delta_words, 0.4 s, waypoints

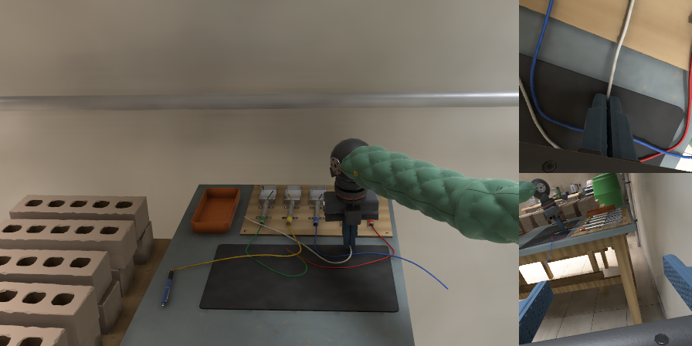R 844 613 1469, -100 7 2, 2 3 100, 110. L 164 700 1253, 0 99 17, 100 0 2, 1. Camera 1544, -2 39 92, 100 5 0

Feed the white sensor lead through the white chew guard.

R right 0 L left 4 away 57 cw 4 close 1
